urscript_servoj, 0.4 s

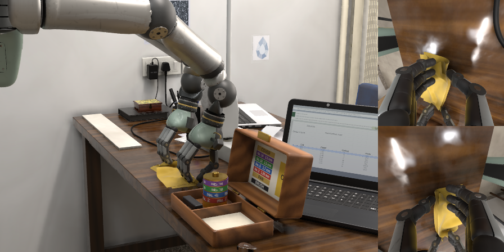R joints 88 -7 -134 48 -61 43 -35, 556 -27 27, -32 4 -95, -94 -9 31, 21, tips 0 -20 145, 23 19 146, 0 19 146, -23 19 147. L joints 87 15 -120 65 -68 27 -33, 541 126 28, -30 -9 -95, 95 9 -31, 22, tips 0 20 145, 23 -19 147, 0 -19 146, -23 -18 146. Torso joints 724. Base. Camera 113 -1430 529, 28 93 -24, 96 -29 0
servoj([1.5381, -0.1157, -2.3341, 0.8449, -1.0700, 0.7500, -0.6113]) # right
rq_move(212) # right
set_thumb([0.000, -0.020, 0.145]) # right
set_index([0.023, 0.019, 0.146]) # right
set_middle([0.000, 0.019, 0.146]) # right
set_ring([-0.023, 0.019, 0.147]) # right
servoj([1.5212, 0.2555, -2.0875, 1.1311, -1.1809, 0.4705, -0.5689]) # left
rq_move(211) # left
set_thumb([0.000, 0.020, 0.145]) # left
set_index([0.023, -0.019, 0.147]) # left
set_middle([0.000, -0.019, 0.146]) # left
set_ring([-0.023, -0.018, 0.146]) # left
set_torso([0.724])
set_base([0.000, 0.000, 0.0000])

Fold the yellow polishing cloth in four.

servoj([1.5742, 0.0083, -2.1017, 1.0441, -1.1580, 0.4337, -0.5814]) # right
rq_move(210) # right
set_thumb([0.000, -0.021, 0.145]) # right
set_index([0.023, 0.020, 0.146]) # right
set_middle([0.000, 0.020, 0.146]) # right
set_ring([-0.023, 0.020, 0.147]) # right
servoj([1.5996, 0.3431, -2.0817, 1.3109, -1.1363, 0.3413, -0.4849]) # left
rq_move(210) # left
set_thumb([0.000, 0.021, 0.145]) # left
set_middle([0.000, -0.020, 0.147]) # left
set_ring([-0.023, -0.019, 0.146]) # left
set_base([0.000, 0.000, 0.0005])
